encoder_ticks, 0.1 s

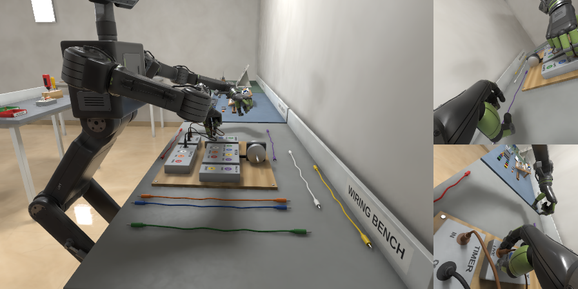R joints 71 -2 -93 95 48 -60 27, 357 204 54, 13 -5 -99, 26 97 -2, 23, tips 15 28 124, 23 66 126, 6 66 125, -10 40 68, -21 39 60. L joints 54 67 -64 54 153 -68 -97, 519 435 88, 27 -41 -87, -47 73 -49, 14, tips 17 -27 106, 18 -68 107, 7 -44 74, -10 -41 66, -21 -39 60. Torso joints 416. Base. Camera 459 -950 407, -6 94 -33, 100 7 0
2857,2021,994,3132,2595,1363,2351,23,15,28,124,23,66,126,6,66,125,-10,40,68,-21,39,60,2658,2807,1319,2663,3794,1275,941,14,17,-27,106,18,-68,107,7,-44,74,-10,-41,66,-21,-39,60,416,0,0,2048

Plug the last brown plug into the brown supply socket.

2860,2019,996,3133,2598,1360,2351,23,15,27,125,23,66,126,6,65,125,-10,40,67,-21,39,59,2658,2807,1318,2663,3794,1275,940,14,17,-26,107,18,-68,107,7,-44,74,-10,-41,67,-21,-39,60,416,0,0,2048
